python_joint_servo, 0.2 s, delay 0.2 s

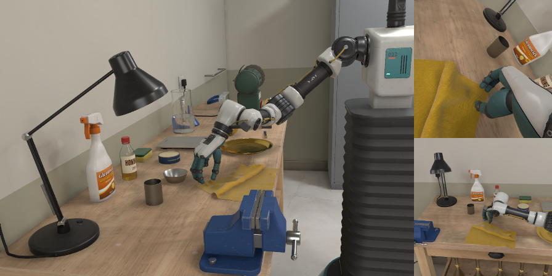R joints 21 47 74 23 -67 36, 483 -632 909, 0 0 -100, 71 -71 1, 29, tips 15 35 125, 21 79 125, 4 79 126, -10 40 66, -21 39 60. Torso joints 370. Camera 1642 -343 1362, -94 -24 -26, -23 97 -6
arm.servo_j([0.370, 0.828, 1.291, 0.405, -1.176, 0.624])
arm.gripper.move(0.029)
arm.move_thumb(0.015, 0.035, 0.125)
arm.move_index(0.021, 0.079, 0.125)
arm.move_middle(0.004, 0.079, 0.126)
arm.move_ring(-0.010, 0.040, 0.066)
arm.move_little(-0.021, 0.039, 0.060)
torso.move(0.370)

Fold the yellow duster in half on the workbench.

arm.servo_j([0.368, 0.803, 1.258, 0.385, -1.140, 0.618])
arm.move_ring(-0.010, 0.040, 0.065)
arm.move_little(-0.021, 0.039, 0.059)
